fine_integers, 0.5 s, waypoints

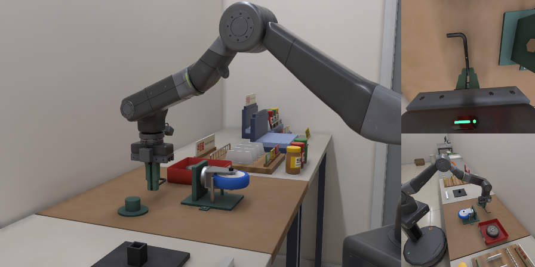R 671 328 43, 0 0 -100, -75 -66 0, 6. Base. Camera -367 689 375, 89 -43 -17, -44 -90 -1
67104,32803,4331,-28647,12889,80,551,0,0,0

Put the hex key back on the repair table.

67193,32983,1131,-28630,12889,77,2552,-5,11,1
